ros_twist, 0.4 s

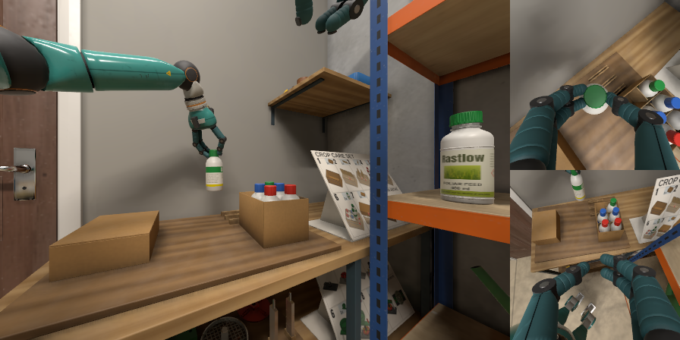R 384 42 373, 47 41 -78, 66 -75 0, 15, tips 0 -16 145, 12 16 147, -12 16 147. L 671 395 260, 57 4 -82, 9 -100 2, 24, tips 0 22 145, 12 -19 146, -12 -19 147. Base. Head 23 0. Camera 183 35 197, 92 39 0, 39 -92 0

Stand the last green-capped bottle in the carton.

right_twist: {linear: {x: 0.000, y: 0.000, z: 0.000}, angular: {x: 0.00, y: 0.00, z: 0.00}}
right_gripper: {position: 0.015}
right_thumb: {thumb_x: 0.000, thumb_y: 0.000, thumb_z: 0.000}
right_index: {index_x: 0.000, index_y: 0.000, index_z: 0.000}
right_middle: {middle_x: 0.000, middle_y: 0.000, middle_z: 0.000}
left_twist: {linear: {x: 0.036, y: -0.201, z: 0.027}, angular: {x: -0.01, y: 0.02, z: 0.00}}
left_gripper: {position: 0.010}
left_thumb: {thumb_x: 0.000, thumb_y: 0.000, thumb_z: 0.000}
left_index: {index_x: 0.000, index_y: 0.000, index_z: 0.000}
left_middle: {middle_x: 0.000, middle_y: 0.000, middle_z: 0.000}
cmd_vel: {linear: {x: 0.000, y: 0.000}, angular: {z: 0.000}}
head: {pan: 0.00, tilt: 0.00}
